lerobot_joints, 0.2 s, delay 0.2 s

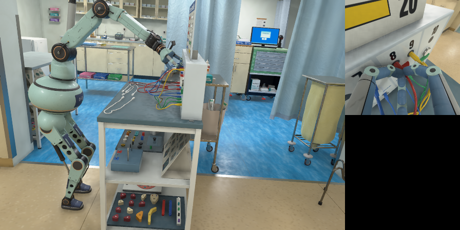R joints 8 30 85 -83 25 -137, 709 -201 1099, 67 -51 -53, -74 -49 -46, 1, tips 0 -6 130, 9 4 134, -9 4 135. Torso joints 274. Base. Camera 658 -1708 1336, 2 94 -33, 100 0 7
{"j1.pos": 7.5, "j2.pos": 30.3, "j3.pos": 85.1, "j4.pos": -83.2, "j5.pos": 24.6, "j6.pos": -136.9, "grip.pos": 1, "thumb_x.pos": 0.0, "thumb_y.pos": -5.9, "thumb_z.pos": 130.2, "index_x.pos": 8.7, "index_y.pos": 4.1, "index_z.pos": 134.5, "middle_x.pos": -9.5, "middle_y.pos": 3.6, "middle_z.pos": 134.5, "t1.pos": 274.3, "forward.pos": 0.0, "left.pos": 0.0, "turn_left.pos": 0.0}

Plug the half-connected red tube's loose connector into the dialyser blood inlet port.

{"j1.pos": 7.5, "j2.pos": 30.2, "j3.pos": 85.1, "j4.pos": -83.2, "j5.pos": 24.6, "j6.pos": -136.8, "grip.pos": 5, "thumb_x.pos": 0.0, "thumb_y.pos": -16.2, "thumb_z.pos": 132.3, "index_x.pos": 12.7, "index_y.pos": 7.9, "index_z.pos": 131.4, "middle_x.pos": -12.6, "middle_y.pos": 7.3, "middle_z.pos": 131.5, "t1.pos": 274.3, "forward.pos": -0.1, "left.pos": 0.0, "turn_left.pos": 0.0}
